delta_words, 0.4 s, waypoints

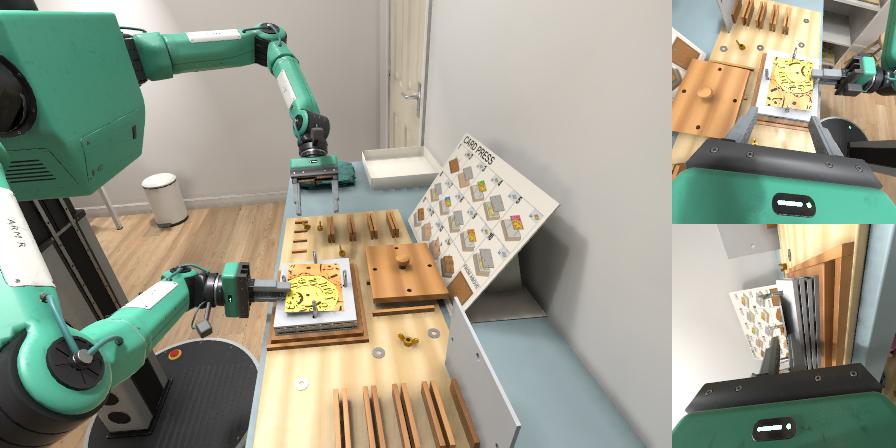R -140 484 552, 99 15 7, -15 99 -1, 13. L -70 382 716, 3 72 -69, -100 0 -5, 75. Base. Camera 1360, -4 51 86, 100 7 0

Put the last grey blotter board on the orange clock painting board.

R left 20 up 31 near 4 tipaway 0 open 19 L right 0 B500500500
